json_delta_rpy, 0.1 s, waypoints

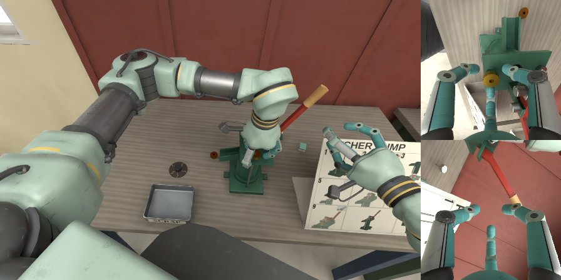R 532 -90 314, 77 63 -12, 9 7 99, 46, tips 0 -31 147, 27 15 146, -27 16 146. L 477 80 208, 12 3 -99, 62 78 10, 48, tips 0 32 147, 28 -16 147, -28 -16 147. Base. Head 26 48. Camera 98 33 674, 60 29 -75, 44 -90 0

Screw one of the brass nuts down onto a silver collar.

{"right": {"position": {"x": 0.2, "y": 0.2, "z": -0.1}, "rotation": {"roll": 0.0, "pitch": -0.1, "yaw": -0.4}, "grip": 0.33, "thumb": {"thumb_x": 0.0, "thumb_y": 0.0, "thumb_z": 0.1}, "index": {"index_x": 1.0, "index_y": 0.6, "index_z": -0.1}, "middle": {"middle_x": 0.0, "middle_y": 0.0, "middle_z": 0.2}}, "left": {"position": {"x": -19.4, "y": 12.4, "z": -0.2}, "rotation": {"roll": 0.6, "pitch": -0.3, "yaw": 0.8}, "thumb": {"thumb_x": 0.0, "thumb_y": 0.3, "thumb_z": 0.1}, "index": {"index_x": 0.4, "index_y": -0.6, "index_z": 0.3}, "middle": {"middle_x": 0.4, "middle_y": 0.0, "middle_z": 0.0}}, "base": {"forward": 0.2, "left": -0.1, "turn_left": 0.0}, "head": {"pan": 0.4, "tilt": -0.1}}
